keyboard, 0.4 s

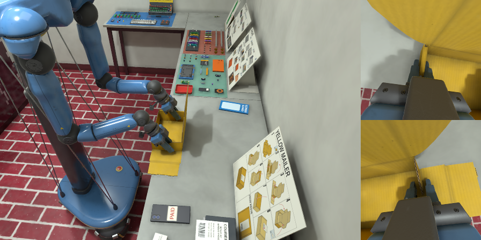R -50 945 859, 58 81 -6, -9 0 -100, 26. L -16 937 1084, 54 84 -6, -11 0 -99, 13. Base. Camera 1773, 0 66 75, 100 0 0

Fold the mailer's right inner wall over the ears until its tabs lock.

R> a23 r66 s13 k1 e1 l2 z40 L> a1 x13
